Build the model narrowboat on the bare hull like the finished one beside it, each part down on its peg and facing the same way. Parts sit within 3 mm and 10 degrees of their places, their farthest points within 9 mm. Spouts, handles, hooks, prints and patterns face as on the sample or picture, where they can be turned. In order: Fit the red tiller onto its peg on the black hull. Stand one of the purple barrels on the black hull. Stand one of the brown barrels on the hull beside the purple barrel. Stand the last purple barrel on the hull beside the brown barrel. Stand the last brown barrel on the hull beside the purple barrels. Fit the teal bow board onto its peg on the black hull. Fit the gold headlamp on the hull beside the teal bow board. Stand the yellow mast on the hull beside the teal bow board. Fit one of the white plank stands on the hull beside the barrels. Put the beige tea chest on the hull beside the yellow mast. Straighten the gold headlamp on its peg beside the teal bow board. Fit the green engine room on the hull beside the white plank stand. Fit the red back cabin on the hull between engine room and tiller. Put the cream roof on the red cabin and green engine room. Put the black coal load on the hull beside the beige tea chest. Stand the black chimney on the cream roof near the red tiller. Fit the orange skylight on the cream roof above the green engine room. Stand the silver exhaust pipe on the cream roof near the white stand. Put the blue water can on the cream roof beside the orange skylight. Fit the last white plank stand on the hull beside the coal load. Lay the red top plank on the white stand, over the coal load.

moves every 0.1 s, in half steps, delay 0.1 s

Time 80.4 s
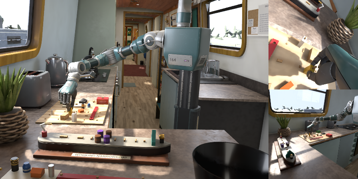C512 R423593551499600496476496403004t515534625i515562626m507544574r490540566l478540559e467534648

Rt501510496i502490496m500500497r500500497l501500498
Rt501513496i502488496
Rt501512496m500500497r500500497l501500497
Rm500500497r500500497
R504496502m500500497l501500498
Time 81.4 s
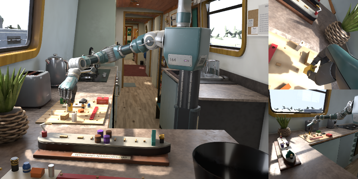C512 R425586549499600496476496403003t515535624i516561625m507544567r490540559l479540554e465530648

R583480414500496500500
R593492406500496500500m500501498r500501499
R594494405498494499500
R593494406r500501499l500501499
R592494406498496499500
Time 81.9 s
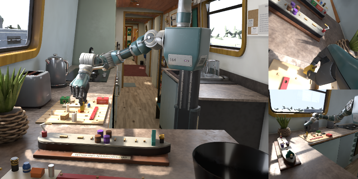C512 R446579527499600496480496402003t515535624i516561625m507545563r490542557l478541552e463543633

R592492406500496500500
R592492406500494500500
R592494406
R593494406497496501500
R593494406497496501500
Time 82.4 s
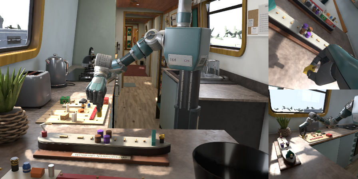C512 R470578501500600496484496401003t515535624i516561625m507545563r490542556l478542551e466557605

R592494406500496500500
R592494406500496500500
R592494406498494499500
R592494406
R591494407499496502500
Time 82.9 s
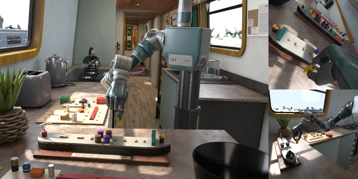C512 R494577475500600495489496401003t515535624i516561625m507545563r490542556l478542551e476562575

R584494415499496502500
R574498426498496499500
R551514450
R526526475
R510522494
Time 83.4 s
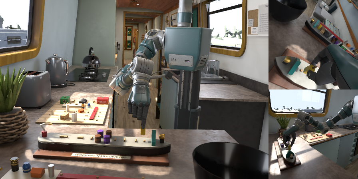C512 R514578454500600495492495400003t515535624i516561625m507545563r490542556l478542551e490560554

R504508500
hold
hold
hold
hold
R504502502501498503500t503521492i504479492r499501501l501500501
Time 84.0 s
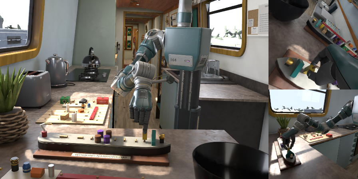C512 R515580453501600495492495400003t515535624i516561625m507545563r490542556l478542551e491560555

R504506502502498505500t505533483i507467483m500499501
R504508502t505537480i506464479r500501500
R504508502t506537480i506464479m499500500l500500499
R502510501
R502514501m500501499
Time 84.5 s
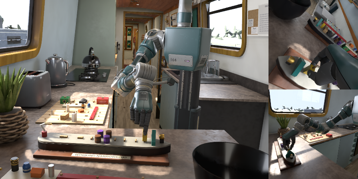C512 R515582454498600496493495400001t516536624i516560625m506545564r490543557l478542551e491561555

R502518501
R502520501
R502518501
hold
hold
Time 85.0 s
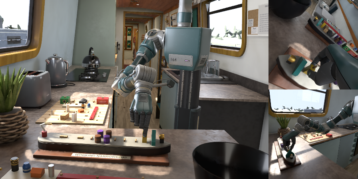C512 R515583454498600495493494400001t516536623i516560625m507545563r490543556l478542551e491561555

R503508499t502520492i503480492
R502500501t500501500i500500501
R502500501t500499500i500501500
R502500501t500499500i500501500
Rt500499499i500502499
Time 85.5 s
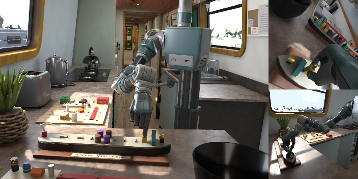C512 R515583454498600496493496400005t516534624i515562625m507545563r490543556l478542551e491561555

R504494502t500499500i500502500
R504480502t500490500i500509500m500498503r500498503l500499503
R500462504t500488500i500510500m500499504r500499504
R486446518500502500500t500490500i500507500m500498508r500499504l501498506
R466444534m500499507r500499503
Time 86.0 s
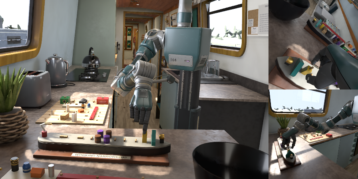C512 R514578454498600496493495400019t515523624i515572625m507544566r490542560l478540554e491560554

R444468556500504500500m499500506r500500502l500500503
R423496575501506498500r500500502l500500502
R414512584503506499500r500500502l500500502
R412514583502506501500
R416514580500506500500r500500502
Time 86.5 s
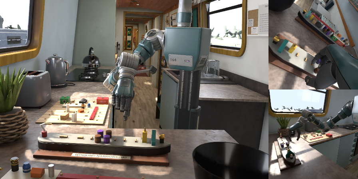C512 R495574472499600496488496401023t515520624i516573625m506543574r490541564l478539559e480561568

R416514580501508498500
R415514582502506501500r500499501e459488596
R415514582502506501500r500499501
R416512580502506501500
R416512580501506498500
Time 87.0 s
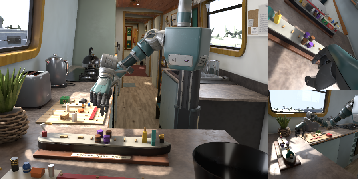C512 R472578493499600496482496402023t515520624i516573625m506543574r490540566l478539559e469560594

R416512580501506498500
R415514582502508501500
R415514582502508501500
R417514578500506500500
R423512571500506500500
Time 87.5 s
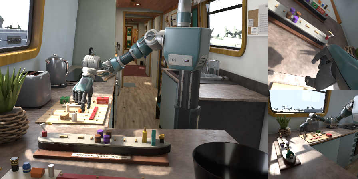C512 R448581515499600497476497403023t515520624i516573625m506543574r490540566l478539559e464552618

R434510563
R454512546500504500500
R472514528
R489510512
R498502504502500501500
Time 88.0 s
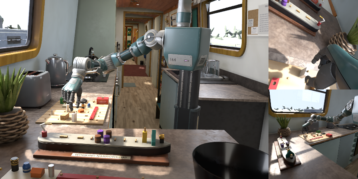C512 R434585528500600497473497404023t515520624i516573625m506543574r490540566l478539559e463545631

hold
hold
R504520500
R504538500
R504544500
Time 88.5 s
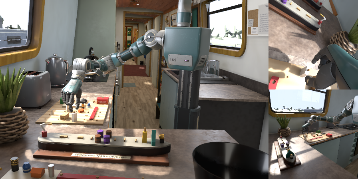C512 R434589528500600498473498404023t515520624i516573625m506543574r490540566l478539559e464546631

R504536500
R504522500
hold
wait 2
R502498501t500505500i500496500
Rt500510500i500490500
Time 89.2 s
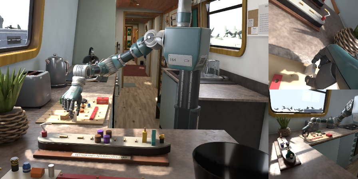C512 R434595528500600498473498404023t515520624i516573625m506543574r490540566l478539559e466548631

R500498500t500511500i500489500
Rt500501500i500499500
Rt500504499i500496499m500500499r500500499l501500499
Rt500509497i501491497m501500497r500500497l501500497
Rt501511497i501489497
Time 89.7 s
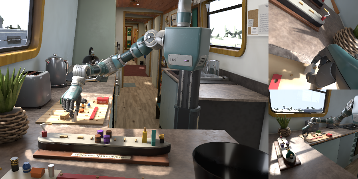C512 R434595528499600498473498404012t515527624i516566625m506544574r490540566l479539559e465548631

Rt501512497i502488497m500500497r500500497l500500497
Rm500500497r500500497
Rm500500497l500501498
R507492495i501489497m500500497r500500497l501501498
R510478485
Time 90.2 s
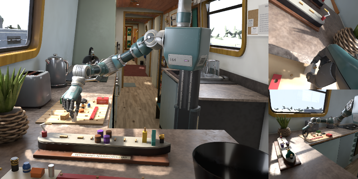C512 R434595528500600498473498404010t515529624i516565625m507544568r491540560l479540555e465548630

R521472464500498500500m500500497r500501497l500501498
R533474436500494500500
R543478412500492500500
R550478395499492502500m500501498r499501499l500501498
R555476389499490502500
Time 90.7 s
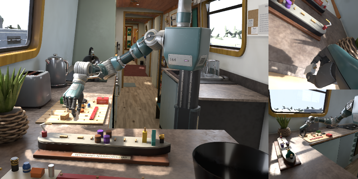C512 R440589515500600498476498403010t515529624i516565625m507544565r491541557l479541552e464552619

R555474389500490500500
R555474389500490500500r500501499
R556474387500490500500
R556474387499490502500
R553474388499492502500
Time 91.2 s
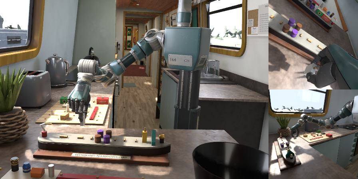C512 R454583485500600498485498401011t515529624i516565625m507545563r490542556l478542550e467556589

R552476394498492499500
R548480403498492499500
R538494427499494502500
R525514456499496502500
R512522481
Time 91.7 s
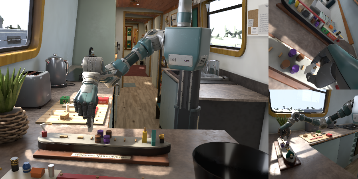C512 R466578458500600498493498400011t515529624i516565625m507545563r490542556l478542550e474551563

hold
hold
hold
hold
R504504502499500502500t502521493i503479492m500500501r500500501l500499501
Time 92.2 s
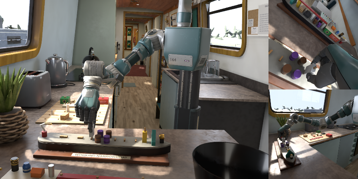C512 R468581456500600498493498400011t515529624i516565625m507545563r490542556l478542550e476551561

R503508504t504534485i506467484
R503508504497500501500t505538482i507464481
R504506502t505539482i508463481m500500499r500501499
R504510500t505538482l500501500
R503514499
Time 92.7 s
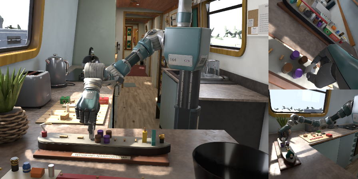C512 R468583456499600496493496400009t515530624i515564625m507545563r490543556l478541551e476553562

R503520499
R504526500
R503518499
hold
hold
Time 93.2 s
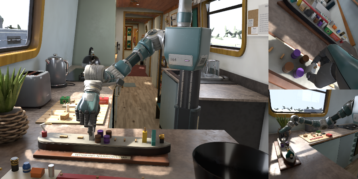C512 R468585456499600496493496400009t516530624i515564625m507545563r490543556l478542551e476553562

R503508499t502520493i504480493
R504500502t500501500i500500501
R504498502t500499500i500501500
Rt500499500i499501500
Rt500499499i500502499
R504496502t500499500i500503500
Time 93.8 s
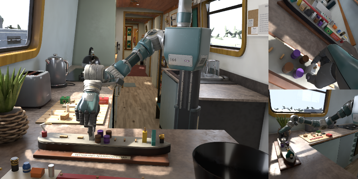C512 R468585456499600496493496400013t515527624i515566625m507545563r490543556l478542551e476553562

R504480502t500491500i500509500m500499504r500498503l501498502
R503460504t500486500i500514500m500498507r500497504l500499503
R492446520t500483500i500517500m500498507r500498507l501498505
R478446543i500510500m500500506
R461470572502502501500m500501504r500500504l500500502
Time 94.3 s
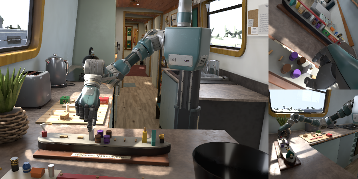C512 R467578457499600496494496400033t515514624i515581625m507542569r490540561l478540554e474551563

R450500593m500501503l500500502
R442516603503502499500r500500502
R442518603r500500502l500500502
R445520602500502500500
R446520600502504501500
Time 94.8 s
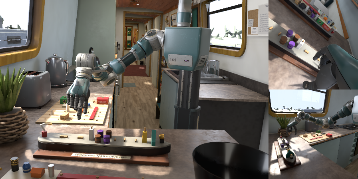C512 R453577481499600497492497400042t515507624i515585625m507543574r490540565l478540558e466553584

R443518601503504499500l501499501
R443518601
R442518603503502499500
R443518601
R443518601500502500500
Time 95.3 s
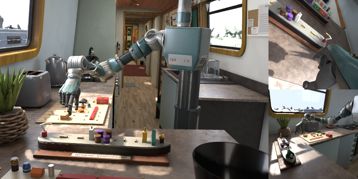C512 R435583511500600498489498401042t515507624i515585625m507543574r490540566l479539560e462550614

R444518599500504500500
R450518591
R459520575503502499500
R473526547
R488532523
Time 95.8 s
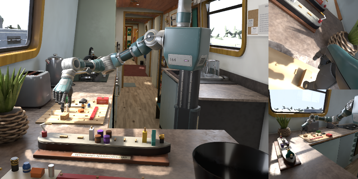C512 R421588535500600499487499401042t515507624i515585625m507543574r490540566l479539560e463544631

R498522508
hold
R504498500
hold
R504500500
R505508498499500502500
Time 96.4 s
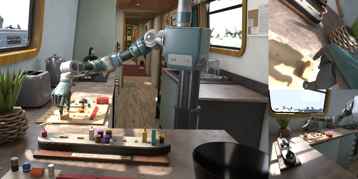C512 R421592536500600499487499401042t515507624i515585625m507543574r490540566l479539560e464545631

R505518498
R505520498
R503518499
R502510501
hold
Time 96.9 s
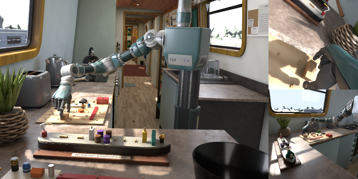C512 R421597536500600499487499401042t515507624i515585625m507543574r490540566l479539560e464547630

hold
Rt500504500i500496500
Rt500509500i500491500
Rt500502500i500498500
Rt500506500i500495500m500500499r500500499l500500499
Rt500510499i501491499m500500497r500500497l500500497
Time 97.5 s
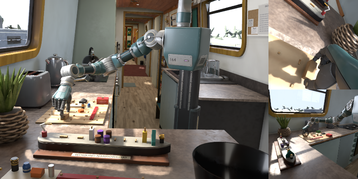C512 R421597536500600499487499401034t515512624i515580625m507543574r490540566l479539560e465547630

Rt500514499i501487499l501500497
Rm500500497r500500497
Rt501513498i501487498m500500497r500500497l501501497
R504494500i501486498m500500497
R505478498m500500497r500500497l500500498
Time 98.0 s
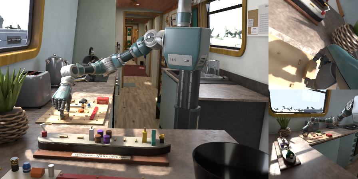C512 R421597536500600499487499401030t515516624i515578625m507543569r490540562l479540555e465547630

R510460494m500500497r500500497l500500498
R532452474
R557456451t501513499m500500497r499501498l500501498
R580468429500498500500
R591478414
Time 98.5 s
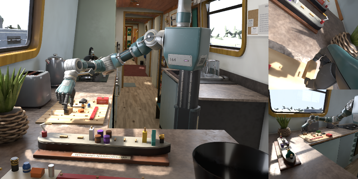C512 R429587528499600499487499401030t515515624i515577625m507544564r490541558l479540552e463546629

R599484409500496500500m500501499r500501498l500501499
R598486411
R597486413
R597484413500498500500r500502499
R598484411
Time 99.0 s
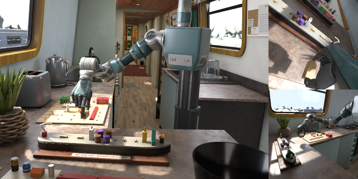C512 R454583504499600499489499401031t515515624i515577625m507544563r490542556l478541551e464554610

R598486411499496502500
R598486411
R595484412
R596484410498498499500
R598486411
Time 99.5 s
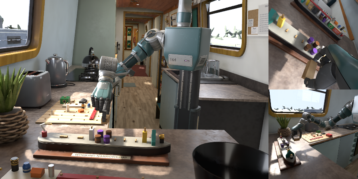C512 R479579480499600499491499400031t515515624i515577625m507544563r490543556l478541551e471560584

R598486411500496500500
R596486415
R588496422
R574510435499498502500
R545526460
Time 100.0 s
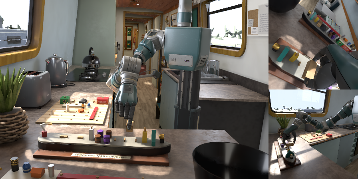C512 R503577457499600499493499400030t515515624i515577625m507544563r490543556l478541551e484558559

R519538485
R505528498
R502510501
hold
hold
R502502501501500498500t502518497i502483497r500500501
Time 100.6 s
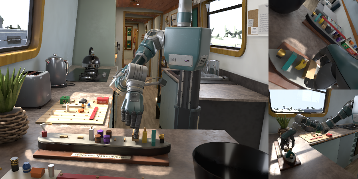C512 R507583454498600499494499400030t515515624i515577625m507544563r490543556l478541551e489560555

R502506501500500496500t503531492i504470492m500500501l500500501
R502508501t504542486i506460486
R502508501i505459485
R503510499t504542486m500501499r500500499
R503514499t503538487i507462487l500500499
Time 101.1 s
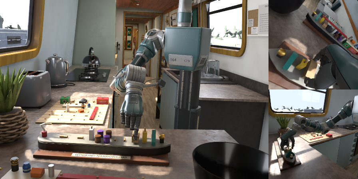C512 R507585454500600499494499400029t516517624i513577625m507544564r490543557l478542552e489560556

R504520500t502535490i503466490
R503526499t502530492i505470492
Rt501526494i504475494
R500520500t501523496i504478496
R502516501t501522496i502479496
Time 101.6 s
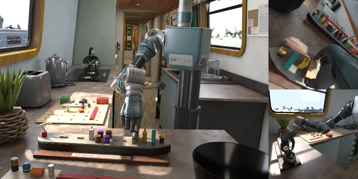C512 R507587454500600498494498400030t515516624i515576625m507545563r490543556l478542551e490561556

Rt501524495i503478495
Rt501520497i502483497
R503506504t500507500i501494500
R504500502t500499500i500501500
R504498502t500499500i500501500
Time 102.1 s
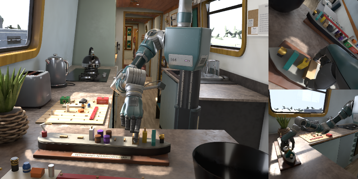C512 R507587453500600499494499400032t515514624i515577625m507545563r490543556l478542551e490561556

Rt500499500i500502500
Rt500499500i500502500
R504496502t500495500i500505500m500499502r500499501l500499501
R504480502t500496500i500505500m500499505r500499502
R509462500t500498500i500503500m500500506r500498506l501498505
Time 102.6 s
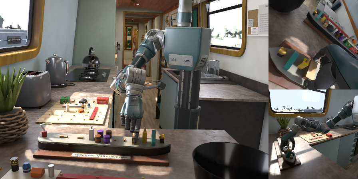C512 R507586454500600499494499400038t515510624i515582625m507545564r490542556l478541551e490561556

R537458499502500501500t500501500m500500506r500499504l501499504
R569468497m500500505r500498504l501498504
R590484495502498501500m500499505r500498503l501500504
R592498496502498501500r500499503e536500474
R573510497
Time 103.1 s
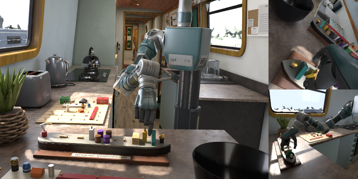C512 R524579453500600500495500400039t515510624i515583625m507544574r490539564l479539558e496559549

R547512500r500500502l500500501
R524510501r500501502
hold
hold
hold
hold
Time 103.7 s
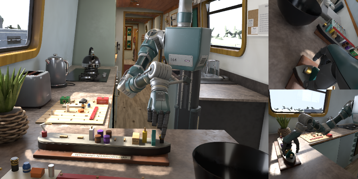C512 R530581453500600501495501400039t515510624i515583625m507544574r491540566l479539559e499560548

hold
hold
R499500502
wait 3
R504498500t500504500i500495500
R506498501500498500500
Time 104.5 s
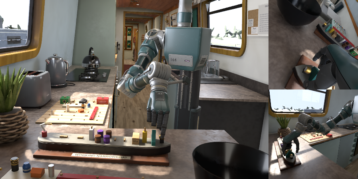C512 R530581453500600501495501400037t515511624i515582625m507544574r491540566l479539559e499560548

Rt500504500i500495500
Rt500504500i500495500
Rt500504500i500495500
Rt500504500i500495500
R502498501t500504500i500495500
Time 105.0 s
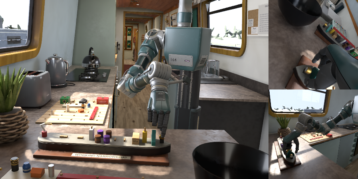C512 R530581453500600501496501400027t515517624i515574625m507544574r491540566l479539559e499560548

Rt500504500i500495500
Rt500504500i500495500
Rt500504500i500495500
Rt500505500i500495500
Rt500505500i500495500
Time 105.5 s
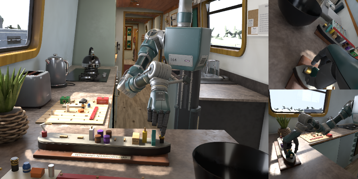C512 R530581453500600501496501400018t515522624i515567625m507544574r491540566l479539559e499560548

Rt500505500i500495500
Rt500505500i501495500
Rt500505500i501495500
Rt500505500i501495500
Rt500505500i500495500
